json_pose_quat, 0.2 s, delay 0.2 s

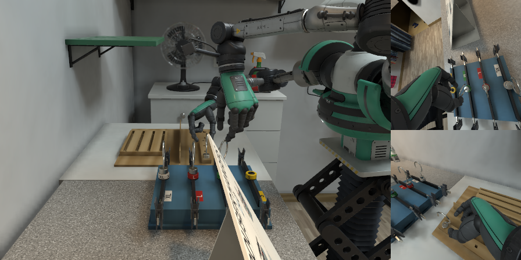R 479 -82 78, -13 56 -82, 97 23 0, 20, tips 15 22 124, 15 71 126, 7 43 74, -10 40 66, -22 39 59. L 449 196 189, 14 -32 -94, 38 -86 35, 15, tips 15 -26 124, 15 -68 126, 6 -44 75, -10 -40 66, -22 -40 59. Base. Camera 553 926 421, -4 -95 -30, -100 4 2
{"right": {"position": [0.479, -0.082, 0.078], "rotation": [0.235, -0.594, -0.747, -0.186], "gripper": 0.020, "thumb": [0.015, 0.022, 0.124], "index": [0.015, 0.071, 0.126], "middle": [0.007, 0.043, 0.074], "ring": [-0.010, 0.040, 0.066], "little": [-0.022, 0.039, 0.059]}, "left": {"position": [0.449, 0.196, 0.189], "rotation": [0.172, 0.963, 0.202, 0.036], "gripper": 0.015, "thumb": [0.015, -0.026, 0.124], "index": [0.015, -0.068, 0.126], "middle": [0.006, -0.044, 0.075], "ring": [-0.010, -0.040, 0.066], "little": [-0.022, -0.040, 0.059]}, "base": [0.000, 0.000, 0.000]}

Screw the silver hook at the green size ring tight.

{"right": {"position": [0.479, -0.081, 0.077], "rotation": [0.234, -0.594, -0.747, -0.186], "middle": [0.006, 0.043, 0.074], "little": [-0.021, 0.039, 0.059]}, "left": {"position": [0.449, 0.196, 0.181], "rotation": [0.172, 0.964, 0.201, 0.036], "index": [0.015, -0.069, 0.126], "little": [-0.021, -0.040, 0.059]}}
